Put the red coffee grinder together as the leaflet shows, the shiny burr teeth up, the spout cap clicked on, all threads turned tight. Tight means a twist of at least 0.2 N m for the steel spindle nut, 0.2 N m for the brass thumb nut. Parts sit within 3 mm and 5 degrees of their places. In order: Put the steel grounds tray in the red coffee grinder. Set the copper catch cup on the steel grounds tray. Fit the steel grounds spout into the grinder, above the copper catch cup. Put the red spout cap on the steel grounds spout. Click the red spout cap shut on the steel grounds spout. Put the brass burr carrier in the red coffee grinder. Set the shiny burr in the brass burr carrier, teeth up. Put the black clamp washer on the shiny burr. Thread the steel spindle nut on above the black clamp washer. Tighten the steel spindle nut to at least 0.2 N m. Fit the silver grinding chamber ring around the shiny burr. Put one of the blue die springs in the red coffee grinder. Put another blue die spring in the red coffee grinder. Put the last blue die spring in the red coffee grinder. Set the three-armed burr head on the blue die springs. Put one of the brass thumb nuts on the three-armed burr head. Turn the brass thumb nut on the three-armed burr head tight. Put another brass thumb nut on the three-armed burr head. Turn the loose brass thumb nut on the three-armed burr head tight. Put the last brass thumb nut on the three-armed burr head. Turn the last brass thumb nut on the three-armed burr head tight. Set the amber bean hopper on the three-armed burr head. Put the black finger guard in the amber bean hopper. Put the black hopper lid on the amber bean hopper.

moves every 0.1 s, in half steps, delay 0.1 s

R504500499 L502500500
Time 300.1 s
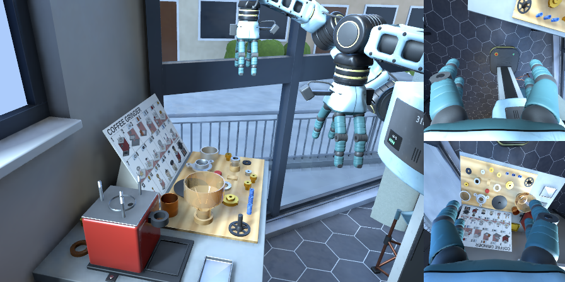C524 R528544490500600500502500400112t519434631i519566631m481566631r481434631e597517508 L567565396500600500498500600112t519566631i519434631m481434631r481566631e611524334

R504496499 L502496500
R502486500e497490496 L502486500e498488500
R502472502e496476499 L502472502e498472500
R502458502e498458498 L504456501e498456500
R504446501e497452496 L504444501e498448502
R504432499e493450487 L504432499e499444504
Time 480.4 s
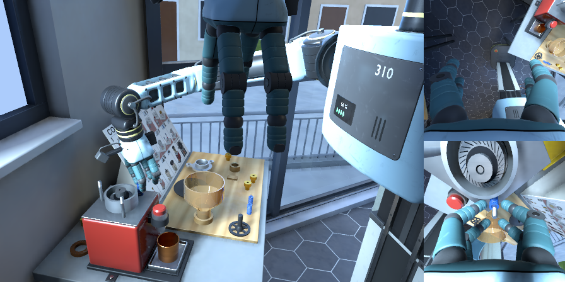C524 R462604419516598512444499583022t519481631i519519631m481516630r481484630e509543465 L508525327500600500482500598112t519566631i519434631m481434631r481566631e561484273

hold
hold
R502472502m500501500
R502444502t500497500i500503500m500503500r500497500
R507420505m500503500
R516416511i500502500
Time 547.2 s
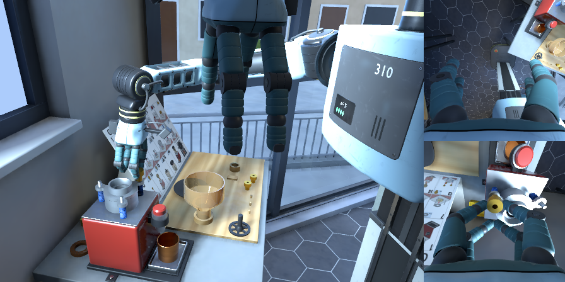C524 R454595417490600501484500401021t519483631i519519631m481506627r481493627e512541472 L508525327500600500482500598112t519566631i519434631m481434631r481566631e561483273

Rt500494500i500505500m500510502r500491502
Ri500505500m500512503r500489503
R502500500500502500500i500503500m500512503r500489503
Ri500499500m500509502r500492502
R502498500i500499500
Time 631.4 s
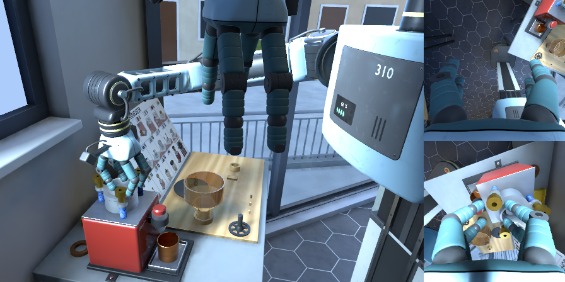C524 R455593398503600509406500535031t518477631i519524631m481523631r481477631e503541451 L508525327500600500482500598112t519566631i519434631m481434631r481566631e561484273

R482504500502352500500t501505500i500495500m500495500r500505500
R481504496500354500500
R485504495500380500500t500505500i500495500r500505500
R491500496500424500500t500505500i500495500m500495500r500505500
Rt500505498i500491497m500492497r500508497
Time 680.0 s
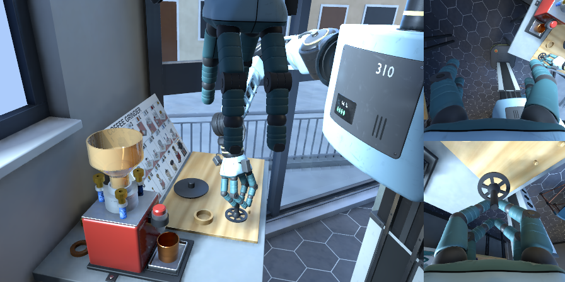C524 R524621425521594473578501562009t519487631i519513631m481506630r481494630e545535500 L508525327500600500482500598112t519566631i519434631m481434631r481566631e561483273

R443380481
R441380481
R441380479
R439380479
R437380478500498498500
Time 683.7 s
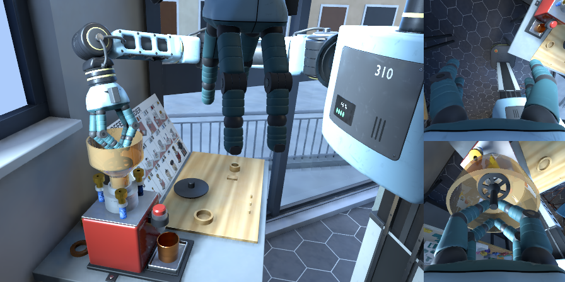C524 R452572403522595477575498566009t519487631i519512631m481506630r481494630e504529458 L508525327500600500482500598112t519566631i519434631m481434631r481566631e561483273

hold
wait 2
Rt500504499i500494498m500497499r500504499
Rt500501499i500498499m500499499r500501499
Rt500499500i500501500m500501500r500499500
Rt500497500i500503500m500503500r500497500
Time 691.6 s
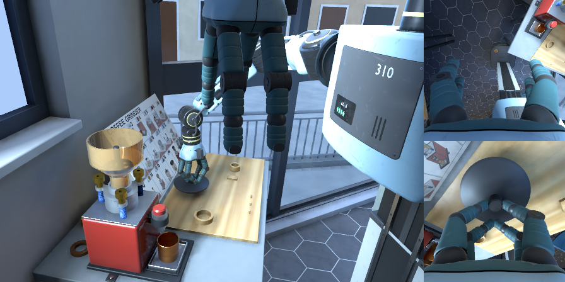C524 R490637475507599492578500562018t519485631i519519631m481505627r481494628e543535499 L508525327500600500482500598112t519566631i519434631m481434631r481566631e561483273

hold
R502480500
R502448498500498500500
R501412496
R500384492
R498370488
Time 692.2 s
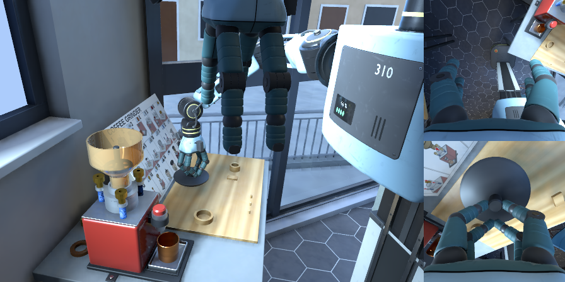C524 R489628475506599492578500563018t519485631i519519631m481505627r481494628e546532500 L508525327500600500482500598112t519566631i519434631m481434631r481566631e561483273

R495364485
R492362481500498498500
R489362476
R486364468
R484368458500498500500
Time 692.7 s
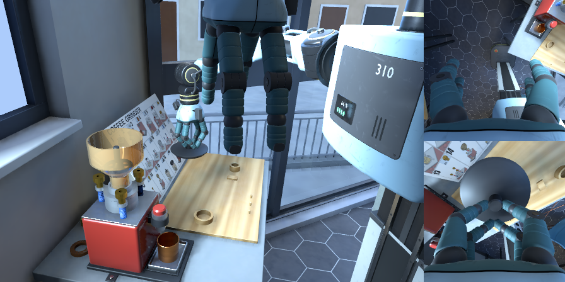C524 R488600472506600492578500563017t519485631i519519631m481505627r481494628e553526503 L508525327500600500482500598112t519566631i519434631m481434631r481566631e561483273

R479374447
R473380436500498498500
R465390423500498498500
R458400410
R454414401e402498460
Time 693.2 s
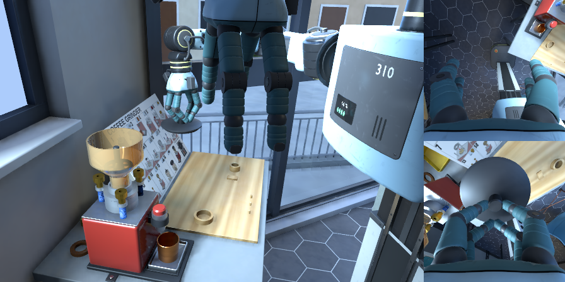C524 R482575460506600492577500564017t519485631i519519631m481505627r481494628e547526501 L508525327500600500482500598112t519566631i519434631m481434631r481566631e561483273

R450424392500498500500e396492449 Le498494500
R447434388 Le498504498
R445442385500498500500
R444448383e403488419
R442454381498498500500e409480412
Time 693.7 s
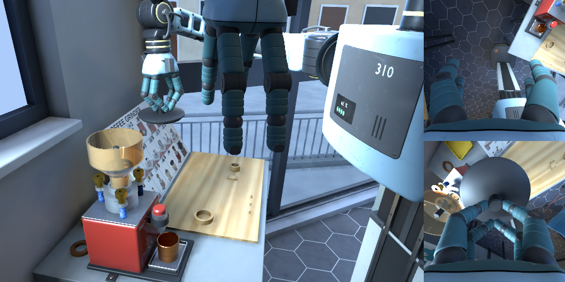C524 R471560437507599493576499565017t519485631i519519631m481505627r481494628e526525490 L508525327500600500482500598112t519566631i519434631m481434631r481566631e561483273

R440462381498498502500
R436472382
R436484384500498502500
R438496390
R450512412
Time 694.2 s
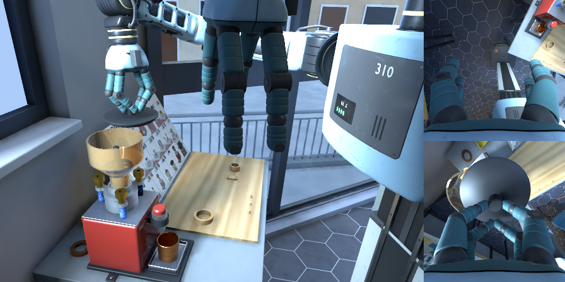C524 R457554412508599493575499566017t519485631i519519631m481505627r481494628e508521469 L508525327500600500482500598112t519566631i519434631m481434631r481566631e561483273

R468528443
R484532472
hold
hold
hold
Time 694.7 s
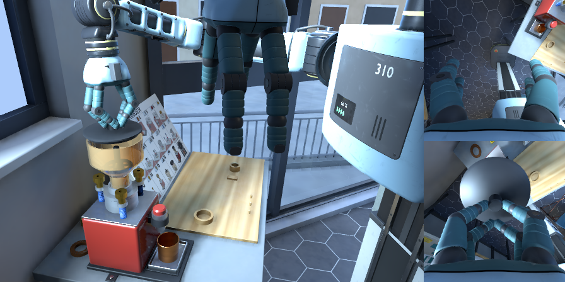C524 R452558402508599493575499566017t519485631i519519631m481505627r481494628e503521456 L508525327500600500482500598112t519566631i519434631m481434631r481566631e561483273

hold
hold
hold
hold
R505500503
hold
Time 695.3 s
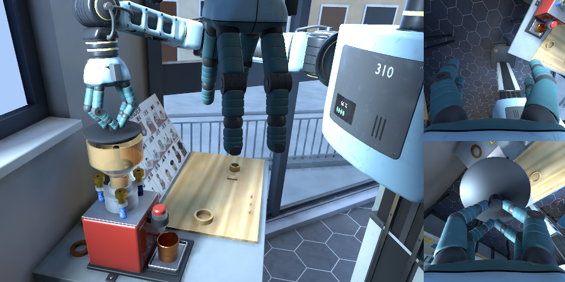C524 R451558402507599492575500566017t519485631i519519631m481505627r481494628e503522457 L508525327500600500482500598112t519566631i519434631m481434631r481566631e561483273

hold
hold
hold
R504504499
R504512499
R504518501
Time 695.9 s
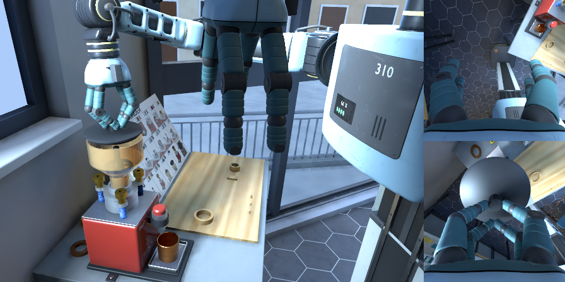C524 R452559402507599492575500566017t519485631i519519631m481505627r481494628e503522457 L508525327500600500482500598112t519566631i519434631m481434631r481566631e561483273

R502520502
R502514502
hold
hold
hold
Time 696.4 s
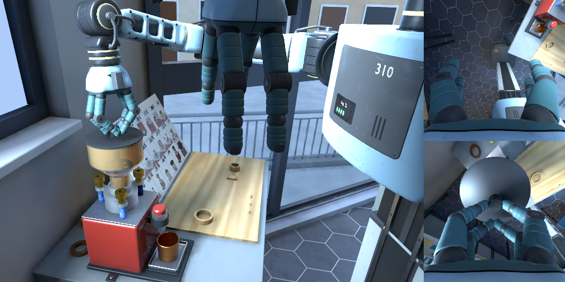C524 R452562403507599492575500566017t519485631i519519631m481505627r481494628e503523458 L508525327500600500482500598112t519566631i519434631m481434631r481566631e561483273

Rt500509497i500483494m500493497r500507497
Rt500503499i500494498m500498499r500502499
Rt500499500i500501500m500501500r500499500
Rt500497500i500503500m500503500r500497500
Rt500495500i500505500m500505500r500495500
Rt500492500i500508500m500513502r500488502
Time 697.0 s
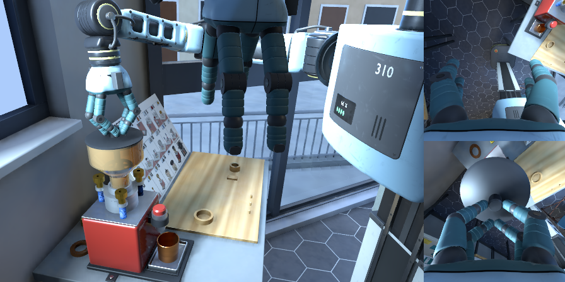C524 R452562403507599492575500566023t519482631i519521631m481508628r481491628e503523458 L508525327500600500482500598112t519566631i519434631m481434631r481566631e561483273

Rt500494500i500505500m500513503r500487503
Ri500500499m500511502
Rm500507501r500494501
Ri500498500m500504501r500496501
hold
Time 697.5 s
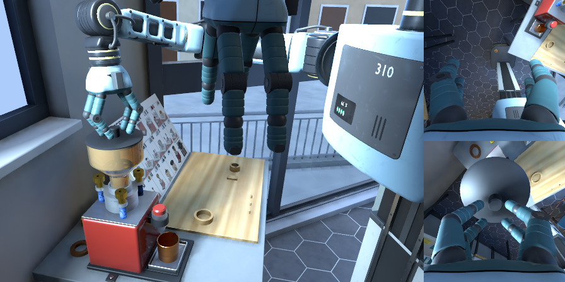C524 R452562403507599492575500566033t519475631i519525631m481522631r481478631e503523458 L508525327500600500482500598112t519566631i519434631m481434631r481566631e561483273

hold
R504470501m500501500r500499500
R509444502t500495500i500505500m500506500r500494500
R530430508t500483500i500517500m500518500r500482500
R560436515t500483500i500518500m500518500r500482500e518466537
R592454525e531472565
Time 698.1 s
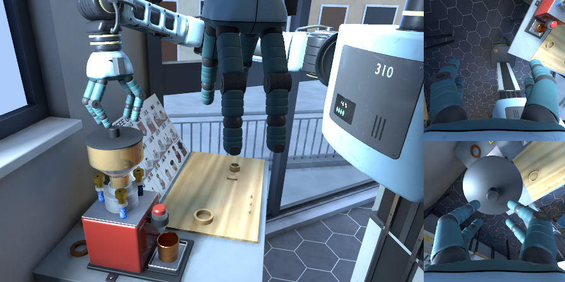C524 R454554403507599492575500566052t519465632i519533631m481533631r481467632e503521458 L508525327500600500482500598112t519566631i519434631m481434631r481566631e561483273

R616468532
R627480536m500503500
R625484535
R605488528
R583492520
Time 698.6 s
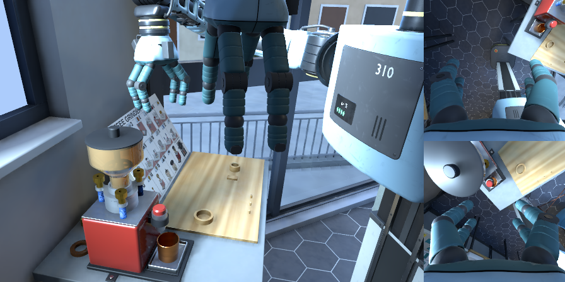C524 R477548410505600492575501566069t519458631i519543631m481543631r481458631e512518474 L508525327500600500482500598112t519566631i519434631m481434631r481566631e561484273

R551496512
hold
R511500502500498498500
hold
hold
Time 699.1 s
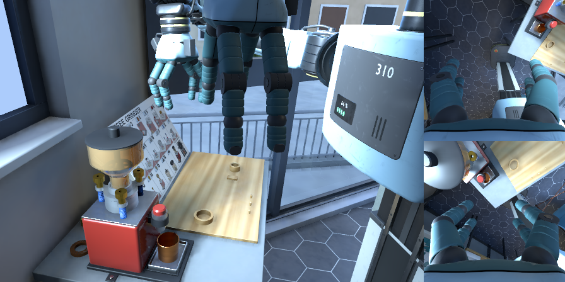C524 R485547412507599492575500566069t519458631i519543631m481543631r481458631e516518480 L508525327500600500482500598112t519566631i519434631m481434631r481566631e561484273

hold
hold
hold
hold
hold
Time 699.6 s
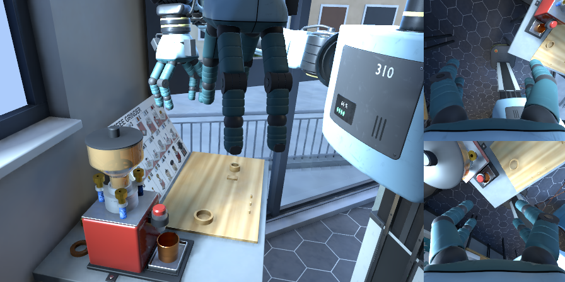C524 R486547412507599492575500566069t519458631i519543631m481543631r481458631e516518480 L508525327500600500482500598112t519566631i519434631m481434631r481566631e561484273

hold
hold
hold
hold
hold
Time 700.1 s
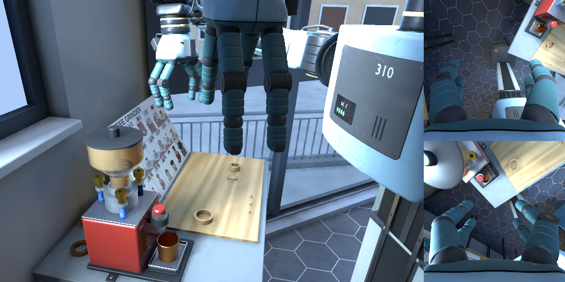C524 R486547412507599492575500566069t519458631i519543631m481543631r481458631e516518480 L508525327500600500482500598112t519566631i519434631m481434631r481566631e561484273

done
